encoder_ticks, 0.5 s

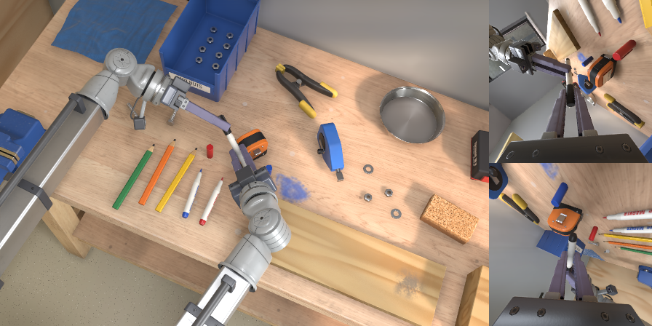R joints 13 51 64 56 -54 -89, 725 -166 117, 73 51 -46, -67 67 -33, 12. L joints -5 137 174 70 -85 -28, 760 -117 145, 1 -94 -34, 50 30 -81, 15. Torso joints 616. Camera 216 -317 1162, 42 11 -90, 36 -93 5
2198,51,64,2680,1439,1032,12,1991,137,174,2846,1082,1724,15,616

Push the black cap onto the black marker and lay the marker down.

2198,50,63,2688,1438,1032,0,1990,137,174,2848,1076,1723,0,615
